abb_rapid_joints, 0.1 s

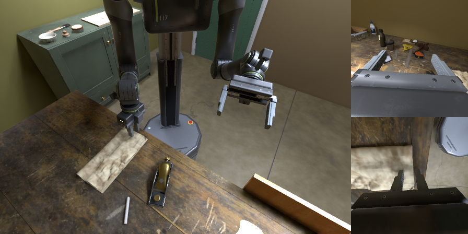R joints 7 2 109 -2 -111 131, 434 -245 25, 8 -6 -100, -76 64 -9, 28. L joints 23 -5 107 28 -56 -25, 649 64 290, 84 -52 -18, -53 -85 0, 110. Torso joints 831. Camera 912 -171 618, -66 14 -74, 19 98 2
T_ROB_R: MoveAbsJ [7.2,1.6,108.7,-1.9,-111.2,130.9], vmax, fine, tool0;
T_ROB_R: g_MoveTo 27.6;
T_ROB_L: MoveAbsJ [23.4,-5.4,107.2,28.1,-55.8,-25.1], vmax, fine, tool0;
T_ROB_L: g_MoveTo 110.0;
Set_torso [831.4];

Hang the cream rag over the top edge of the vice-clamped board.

T_ROB_R: MoveAbsJ [7.1,1.4,106.6,-2.0,-109.9,130.9], vmax, fine, tool0;
T_ROB_L: MoveAbsJ [23.4,-5.5,107.3,28.1,-55.8,-25.2], vmax, fine, tool0;
